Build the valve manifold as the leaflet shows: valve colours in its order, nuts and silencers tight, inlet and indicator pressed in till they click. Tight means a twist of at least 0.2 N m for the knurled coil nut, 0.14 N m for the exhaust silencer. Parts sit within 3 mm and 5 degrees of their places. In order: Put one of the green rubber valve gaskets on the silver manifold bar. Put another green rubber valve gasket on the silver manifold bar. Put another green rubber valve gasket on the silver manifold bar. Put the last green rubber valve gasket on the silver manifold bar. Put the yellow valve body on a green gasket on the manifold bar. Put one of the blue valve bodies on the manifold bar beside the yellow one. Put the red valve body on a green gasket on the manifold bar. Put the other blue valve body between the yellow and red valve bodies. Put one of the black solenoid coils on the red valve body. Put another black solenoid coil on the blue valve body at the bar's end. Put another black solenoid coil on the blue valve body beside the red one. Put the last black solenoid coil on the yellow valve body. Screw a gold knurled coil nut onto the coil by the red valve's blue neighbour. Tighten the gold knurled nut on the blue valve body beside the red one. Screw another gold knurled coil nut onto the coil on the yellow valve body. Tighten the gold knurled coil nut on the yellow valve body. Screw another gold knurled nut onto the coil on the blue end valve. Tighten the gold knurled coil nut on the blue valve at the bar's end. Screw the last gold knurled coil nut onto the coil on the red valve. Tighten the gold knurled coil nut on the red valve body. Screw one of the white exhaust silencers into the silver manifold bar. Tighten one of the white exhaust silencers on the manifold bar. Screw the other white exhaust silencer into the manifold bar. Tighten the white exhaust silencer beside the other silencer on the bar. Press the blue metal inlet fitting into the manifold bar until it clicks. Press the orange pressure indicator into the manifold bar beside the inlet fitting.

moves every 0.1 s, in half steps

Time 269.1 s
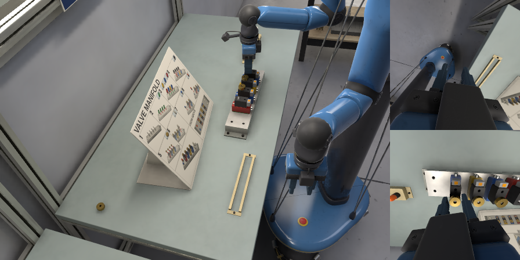C547 R533714521500600500495500400032e610667537 L553707374500600500401500512036e604671431

hold
R500498500500500500468
hold
hold
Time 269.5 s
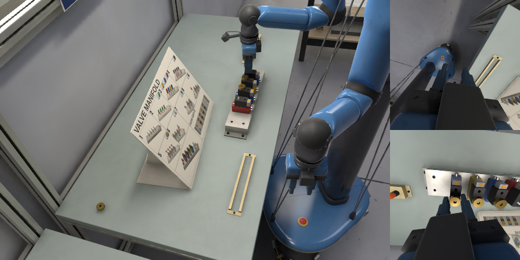C547 R533714521500600500496500400025e610667537 L553707374500600500401500512036e604671431

hold
R500500500500502500500
R500500500500536500500
R500500500500584500500
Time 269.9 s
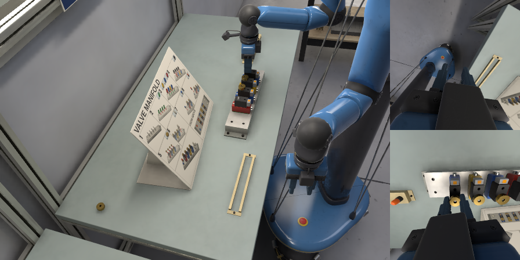C547 R533714521500600500476500403024e610667537 L553707374500600500401500512036e604671431

R500500500500610500500
R500500500500614500500
R500500500500616500500
R500500500500616500500
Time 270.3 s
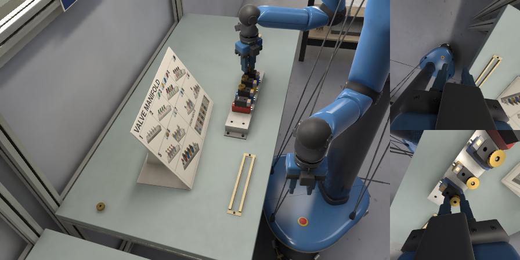C547 R533714521500600500415500447024e610667537 L553707374500600500401500512036e604671431

R500500500500616500500
R498500499500616500500
R498500499500616500500
R498500499500616500500
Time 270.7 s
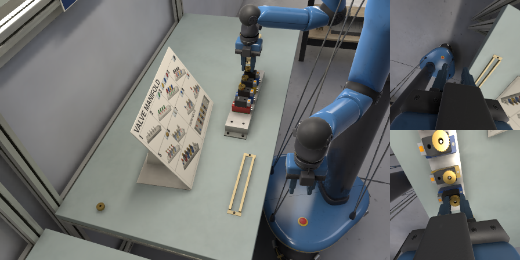C547 R533714521500600500409500542024e610667537 L553707374500600500401500512036e604671431

R498500499500616500500
R498500499500616500500
R498500499500618500500
R498500499500618500500
